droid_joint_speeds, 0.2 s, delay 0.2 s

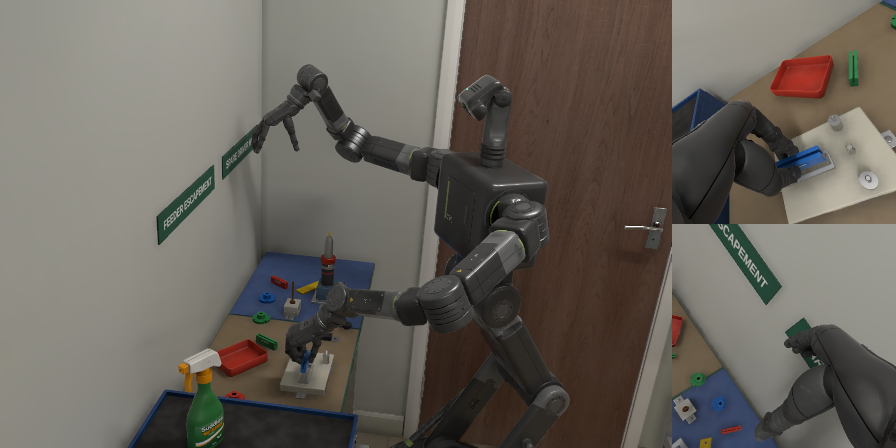R joints 89 57 -41 93 70 -106 25, 482 -370 513, 0 0 -100, 100 0 0, 96, tips 15 -12 123, 21 106 124, 4 106 125, -13 107 122, -28 104 102. L joints 73 32 -102 93 41 -42 65, 505 61 78, -4 -10 -99, -93 36 0, 9, tips 15 -25 125, 24 -48 125, 6 -51 124, -10 -43 56, -22 -42 51. Torso joints 372. Base. Camera 899 1495 1059, -29 -88 -38, -96 29 5

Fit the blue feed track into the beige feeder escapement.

[0.00, 0.00, 0.00, 0.00, 0.00, 0.00, 0.00, 0.00, 0.000, 0.000, 0.000, 0.000, 0.000, 0.000, 0.000, 0.000, 0.000, 0.000, 0.000, 0.000, 0.000, 0.000, 0.000, 0.01, 0.00, 0.00, 0.00, 0.02, 0.00, -0.01, 1.00, 0.000, 0.000, 0.000, 0.000, 0.000, 0.000, 0.000, 0.000, 0.000, 0.000, 0.000, 0.000, 0.000, 0.000, 0.000, 0.000, 0.000, 0.000, 0.00]
